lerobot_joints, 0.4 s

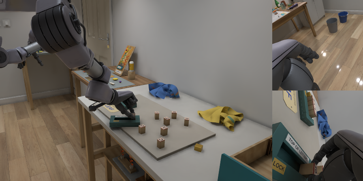R joints -53 35 116 122 30 -125, 205 -422 57, 32 -54 -78, 94 27 20, 9, tips 15 27 124, 21 58 126, 5 45 63, -12 43 56, -28 40 51. L joints -12 -10 115 -48 -99 111, 319 349 175, 29 9 -95, 44 -90 5, 96, tips 15 12 123, 26 -105 124, 5 -106 125, -16 -106 122, -40 -102 103. Torso joints 660. Base. Camera -553 -830 458, 84 44 -32, 46 -89 0
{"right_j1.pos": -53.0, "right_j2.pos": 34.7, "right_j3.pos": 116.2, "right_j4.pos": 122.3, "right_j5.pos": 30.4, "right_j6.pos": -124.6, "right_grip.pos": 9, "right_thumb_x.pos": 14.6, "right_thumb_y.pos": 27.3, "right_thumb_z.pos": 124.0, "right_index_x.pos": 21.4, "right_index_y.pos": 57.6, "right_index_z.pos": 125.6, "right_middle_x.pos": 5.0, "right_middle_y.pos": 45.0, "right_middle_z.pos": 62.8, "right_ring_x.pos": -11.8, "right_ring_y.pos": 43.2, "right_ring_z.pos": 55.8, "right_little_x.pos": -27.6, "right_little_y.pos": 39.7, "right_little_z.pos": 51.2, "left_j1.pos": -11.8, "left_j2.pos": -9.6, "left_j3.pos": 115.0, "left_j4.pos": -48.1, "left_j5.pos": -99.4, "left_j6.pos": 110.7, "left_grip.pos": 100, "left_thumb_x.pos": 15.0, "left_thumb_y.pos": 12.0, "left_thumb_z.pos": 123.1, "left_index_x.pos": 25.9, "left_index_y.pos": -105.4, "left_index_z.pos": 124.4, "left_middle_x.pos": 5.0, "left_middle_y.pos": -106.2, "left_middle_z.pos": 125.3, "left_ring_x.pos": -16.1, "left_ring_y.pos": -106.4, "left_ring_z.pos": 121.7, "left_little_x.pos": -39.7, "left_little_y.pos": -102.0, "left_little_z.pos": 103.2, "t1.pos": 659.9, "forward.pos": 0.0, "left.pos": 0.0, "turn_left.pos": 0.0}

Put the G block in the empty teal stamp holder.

{"right_j1.pos": -52.8, "right_j2.pos": 34.5, "right_j3.pos": 115.8, "right_j4.pos": 122.1, "right_j5.pos": 30.3, "right_j6.pos": -124.4, "right_grip.pos": 0, "right_thumb_x.pos": 20.2, "right_thumb_y.pos": 48.5, "right_thumb_z.pos": 117.2, "right_index_x.pos": 19.4, "right_index_y.pos": 38.3, "right_index_z.pos": 117.5, "right_middle_x.pos": 5.0, "right_middle_y.pos": 45.1, "right_middle_z.pos": 62.8, "right_ring_x.pos": -11.7, "right_ring_y.pos": 43.3, "right_ring_z.pos": 55.8, "right_little_x.pos": -27.3, "right_little_y.pos": 39.3, "right_little_z.pos": 51.3, "left_j1.pos": -11.8, "left_j2.pos": -9.6, "left_j3.pos": 115.0, "left_j4.pos": -48.1, "left_j5.pos": -99.4, "left_j6.pos": 110.7, "left_grip.pos": 100, "left_thumb_x.pos": 15.0, "left_thumb_y.pos": 11.9, "left_thumb_z.pos": 123.1, "left_index_x.pos": 25.9, "left_index_y.pos": -105.4, "left_index_z.pos": 124.4, "left_middle_x.pos": 5.0, "left_middle_y.pos": -106.2, "left_middle_z.pos": 125.3, "left_ring_x.pos": -16.1, "left_ring_y.pos": -106.4, "left_ring_z.pos": 121.7, "left_little_x.pos": -39.7, "left_little_y.pos": -102.0, "left_little_z.pos": 103.2, "t1.pos": 659.9, "forward.pos": 0.0, "left.pos": 0.1, "turn_left.pos": 0.0}
